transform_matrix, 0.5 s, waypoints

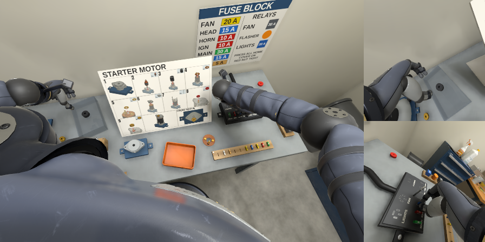R 565 -74 55, 5 -10 -99, 41 -91 11, 0, tips 15 40 123, 18 54 125, 6 45 62, -10 43 56, -22 41 51. L 278 573 160, 0 0 -100, -75 -66 0, 44, tips 15 -17 124, 23 -77 125, 6 -76 125, -10 -40 66, -21 -39 60. Base. Head 23 63. Camera 108 24 709, 42 18 -89, 39 -92 0
right matrix: 0.911 0.409 0.046 0.565 0.412 -0.906 -0.097 -0.074 0.003 0.107 -0.994 0.055; gripper: 0.000; thumb: 0.015 0.040 0.123; index: 0.018 0.054 0.125; middle: 0.006 0.045 0.062; ring: -0.010 0.043 0.056; little: -0.022 0.041 0.051
left matrix: 0.662 -0.750 0.002 0.278 -0.750 -0.662 0.001 0.573 0.001 -0.002 -1.000 0.160; gripper: 0.044; thumb: 0.015 -0.017 0.124; index: 0.023 -0.077 0.125; middle: 0.006 -0.076 0.125; ring: -0.010 -0.040 0.066; little: -0.021 -0.039 0.060
base: 0.000 0.000 0.000
head: 0.398 1.099

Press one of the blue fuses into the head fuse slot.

right matrix: 0.927 0.371 0.055 0.564 0.375 -0.920 -0.114 -0.074 0.008 0.127 -0.992 0.051; thumb: 0.020 0.063 0.113; index: 0.020 0.031 0.114; ring: -0.010 0.044 0.055; little: -0.021 0.041 0.051
left middle: 0.006 -0.075 0.125; ring: -0.010 -0.040 0.067
head: 0.397 1.099
